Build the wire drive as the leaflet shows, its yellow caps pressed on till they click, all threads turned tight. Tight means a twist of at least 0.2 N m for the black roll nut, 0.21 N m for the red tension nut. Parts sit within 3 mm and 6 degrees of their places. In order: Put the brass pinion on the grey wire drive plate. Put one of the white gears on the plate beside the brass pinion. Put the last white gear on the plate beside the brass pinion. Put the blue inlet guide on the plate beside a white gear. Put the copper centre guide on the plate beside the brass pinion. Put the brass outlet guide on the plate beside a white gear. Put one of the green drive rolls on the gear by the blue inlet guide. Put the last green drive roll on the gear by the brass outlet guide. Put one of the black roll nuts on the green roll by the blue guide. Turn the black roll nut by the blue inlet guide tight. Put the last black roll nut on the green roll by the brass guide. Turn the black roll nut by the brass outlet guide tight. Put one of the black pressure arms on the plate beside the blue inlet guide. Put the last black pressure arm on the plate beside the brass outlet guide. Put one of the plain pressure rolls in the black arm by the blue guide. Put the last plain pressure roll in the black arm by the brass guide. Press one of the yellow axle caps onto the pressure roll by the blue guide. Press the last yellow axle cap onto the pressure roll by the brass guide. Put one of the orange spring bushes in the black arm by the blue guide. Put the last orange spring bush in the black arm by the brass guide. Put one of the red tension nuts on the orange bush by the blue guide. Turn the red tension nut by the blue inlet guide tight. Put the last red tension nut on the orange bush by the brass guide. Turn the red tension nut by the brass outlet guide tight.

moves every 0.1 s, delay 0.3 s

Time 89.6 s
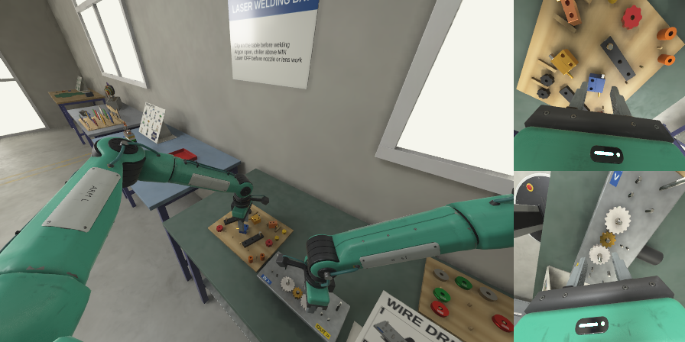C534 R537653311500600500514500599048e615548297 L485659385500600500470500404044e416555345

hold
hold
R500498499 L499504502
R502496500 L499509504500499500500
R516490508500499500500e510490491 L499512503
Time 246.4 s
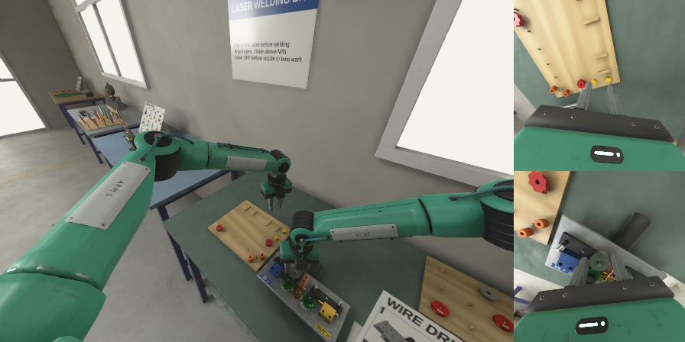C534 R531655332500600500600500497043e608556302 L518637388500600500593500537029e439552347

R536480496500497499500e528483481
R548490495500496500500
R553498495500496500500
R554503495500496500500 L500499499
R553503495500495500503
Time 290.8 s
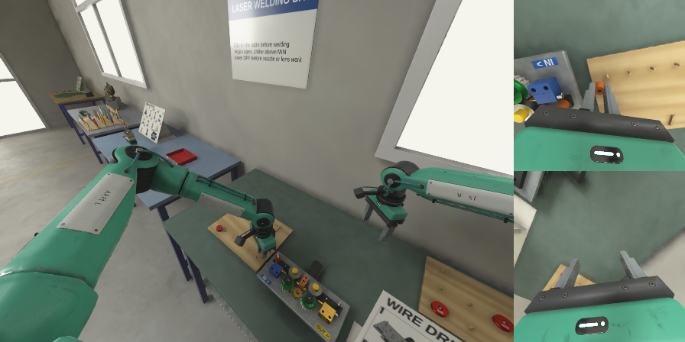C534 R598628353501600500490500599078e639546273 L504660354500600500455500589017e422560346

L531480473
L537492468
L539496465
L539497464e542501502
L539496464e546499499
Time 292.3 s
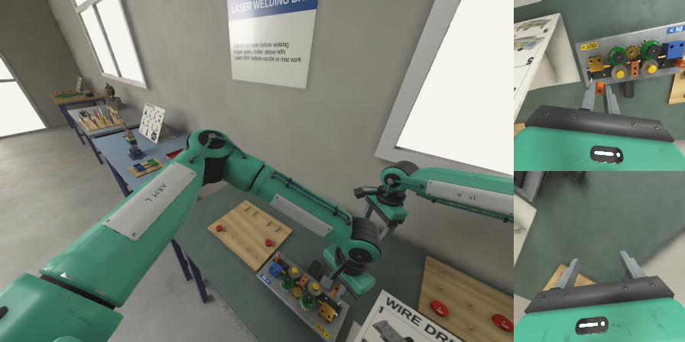C533 R598628353500600500490500599078e638546273 L554638310500600500454500589017e473550341

hold
hold
hold
hold
hold
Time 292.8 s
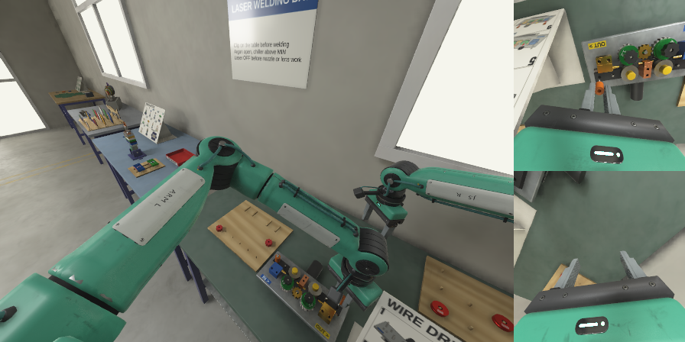C534 R598628353501600500490500599078e639546273 L557642308501600500454500589017e477553340

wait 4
L499500500
L499501500
L499502499
L498503499e503502499
L498504499e503502499
L499504499e501504500
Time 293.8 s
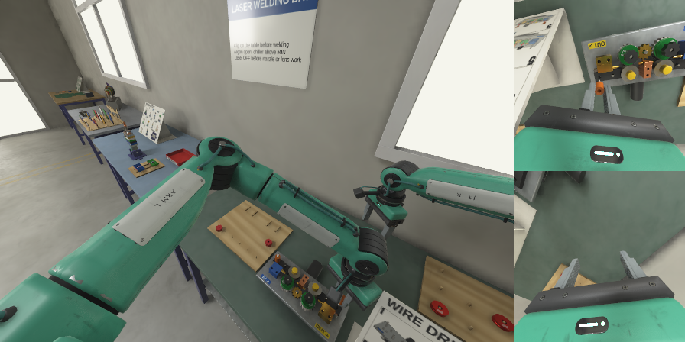C534 R598628353501600500490500599078e638546273 L557643308500600500454500589017e476554340

L499505499e501506500
L498504500e501505500
L498504500e500502500
L499504499e501505500
L499504499e501506500
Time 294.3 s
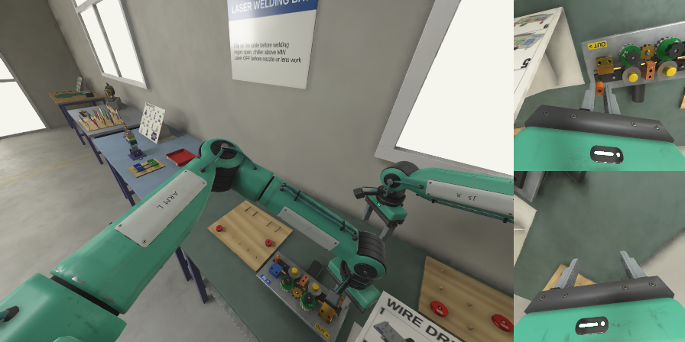C534 R598628353501600500490500599078e638546273 L557646308500600500454500589017e477555340

L499504500e501504500
L499505500e501505500
L499504499e501504500
L499505499
L499505499
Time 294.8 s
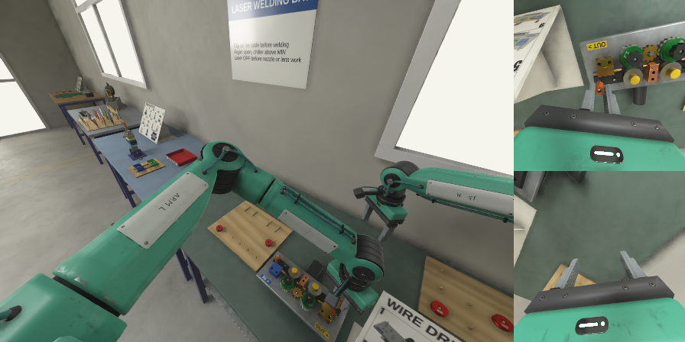C534 R598628353501600500490500599078e638546273 L557649308500600500454500589017e478556340

L498504500
L498504500
L499504499
L499504499
L499503499
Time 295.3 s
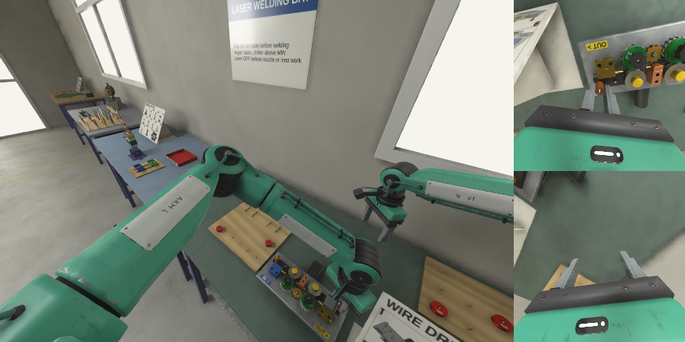C534 R598628353501600500490500599078e638546273 L557652308501600500454500589017e478559340

hold
L499501499
hold
hold
L499499499
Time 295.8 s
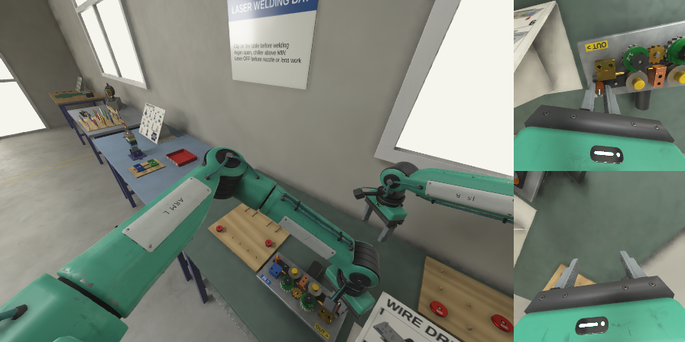C534 R598628353501600500490500599078e639546273 L557654308501600500454500589017e479560340

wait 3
L499500500500500500510
L499501500500500500506
hold
L498499499
hold
L499497499
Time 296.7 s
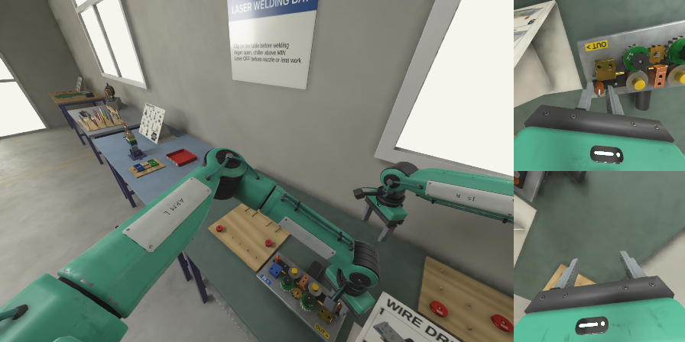C534 R598628353501600500490500599078e638546273 L557654308500600500454500589023e479560340

L499486499499500501500
L498473500499499501500
L494464505500498500500
L489463512500496500503e482477505
L480479524500493500500e473485508
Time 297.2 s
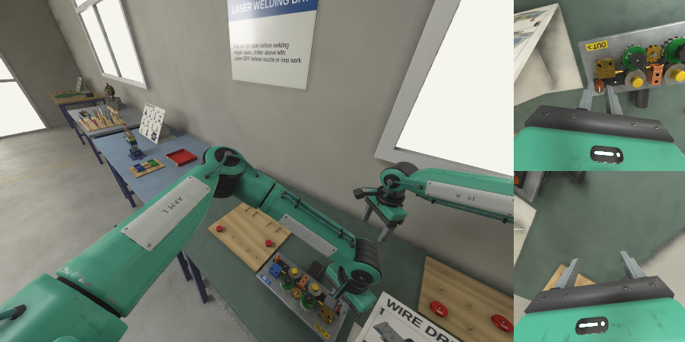C534 R598628353501600500490500599078e638546273 L557650308499600499454500589023e478559340

L471499535500490500500e467498510
L468510541500489500500e464504510
L468511541500489500505
L468511540500489500500
L468511540500489500500
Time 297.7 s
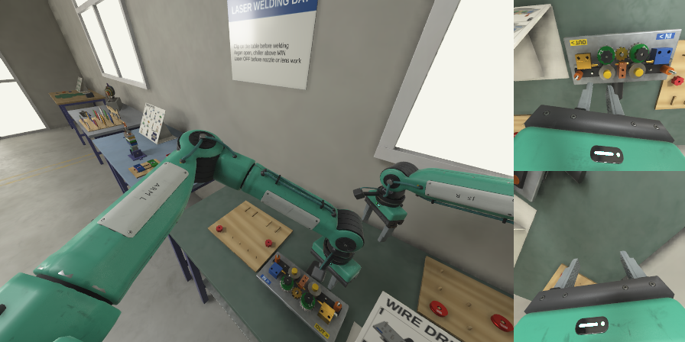C533 R598628353501600500490500599078e638546274 L547640321500600499443500582026e466551344

L468510540501489500500
L468511540501489500504e472504502
L468511541500489500500
L469510541500489500500
L469510539500489500500
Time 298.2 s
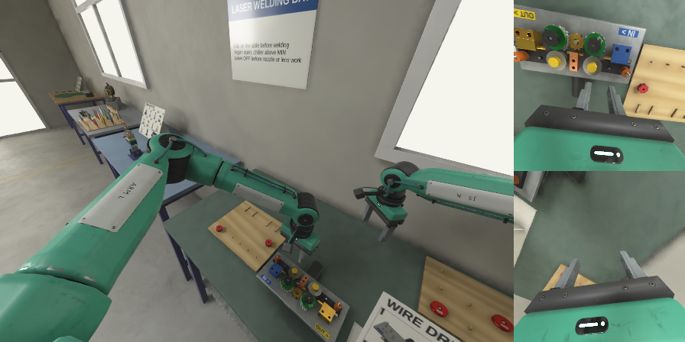C534 R598628353501600500490500599078e639546273 L530647343500600500427500568035e446554347

L470511537500489500503
L476514529501491500500e490510500
L484516519501494500500e496508500
L492514510501497500500
L497511502
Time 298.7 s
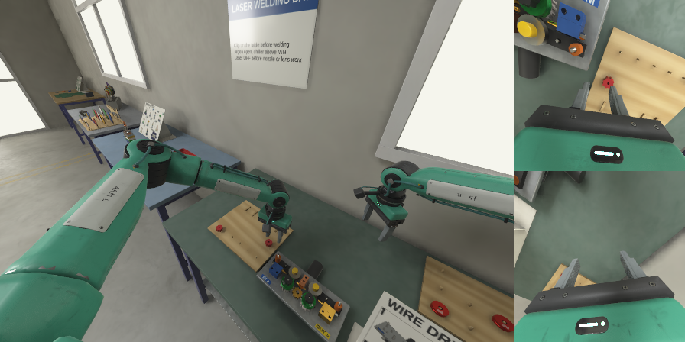C534 R598628353501600500490500599078e639546273 L514653365500600499414501552038e432558347

L500505499500500500500
hold
hold
hold
hold
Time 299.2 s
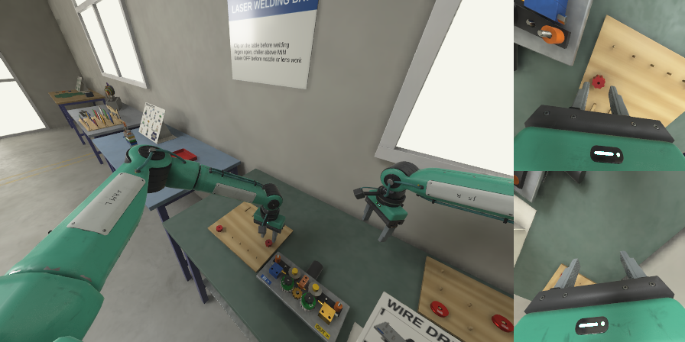C534 R598628353501600500490500599078e639546273 L511659369500600499412500548038e430562347

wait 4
L500507499
L501515499
L500517498
L500515499
L500512499
L499509499
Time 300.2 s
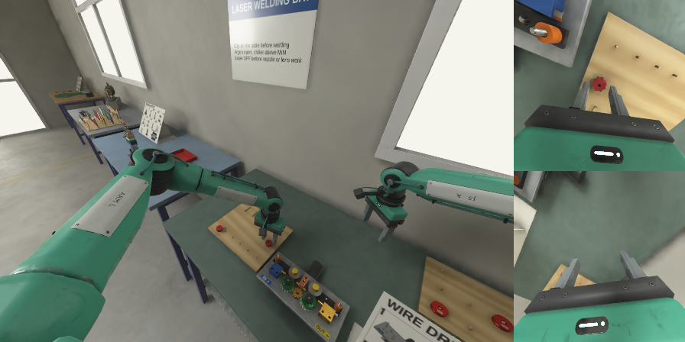C534 R598628353501600500490500599078e639546273 L511664369500600499413500548038e432564347

L499505499501500500500
hold
hold
hold
L499499499500500500478
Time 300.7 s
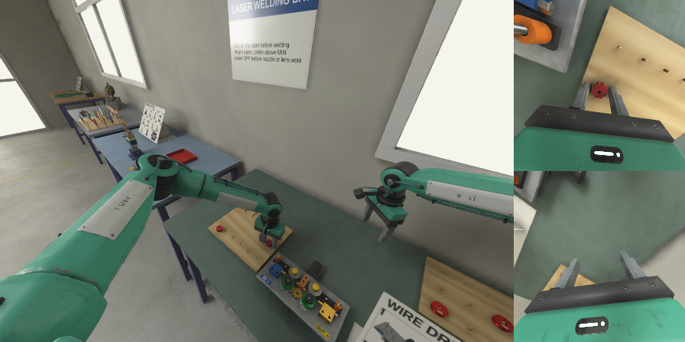C534 R598628353501600500490500599078e639546273 L511669369500600500413500548038e433568347

hold
hold
hold
L499493498
L500482497500498500500e498488500
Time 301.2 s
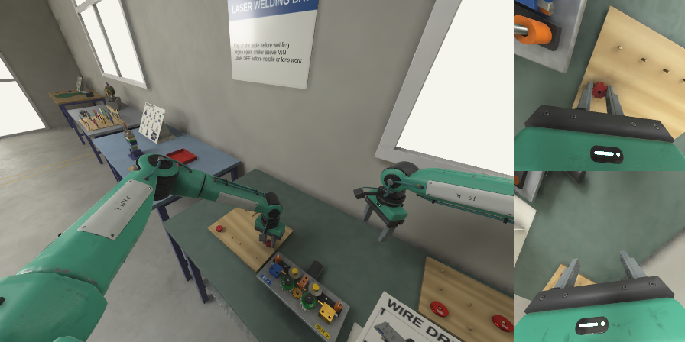C534 R598628353501600500490500599078e639546273 L511669369500600500413500548025e433568347

Re498501503 L502472491500494500500e498482500
Re498502503 L504467480500488500500e497480500
L506466471500485500500e496479499
L506467468500484500500e499479499
L507469467499483500500
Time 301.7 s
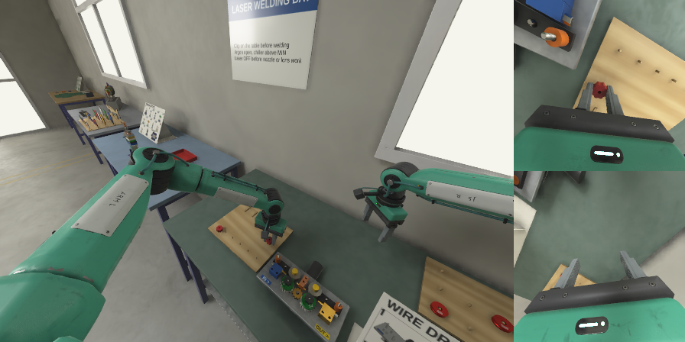C534 R598628353501600500490500599078e639546273 L512661366500600500409500542025e432563347

L508470467499484500500
L506479470499486501500
L504489477500489500500
L503499485500494500500
L501506493
